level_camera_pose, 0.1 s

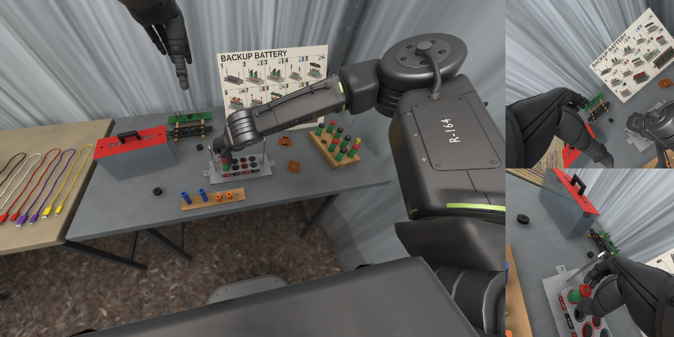R -88 428 361, 0 100 -1, -65 1 76, 27, tips 12 20 104, 20 60 105, 5 59 105, -8 34 53, -18 34 48. L -121 141 328, 0 100 0, 19 0 -98, 81, tips 13 10 103, 18 -89 104, 3 -90 105, -11 -90 102, -24 -88 86. Base. Camera 508, 0 80 61, 100 0 0
R478607340500600499435501576027t500500500i500500500m500500500r500500500l500500500 L470535332500600500519500402081t500500500i500500500m500500500r500500500l500500500 B500500500

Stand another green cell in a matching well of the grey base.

R478607340500600498435501576027i500499500m499500500r500500502l501499502
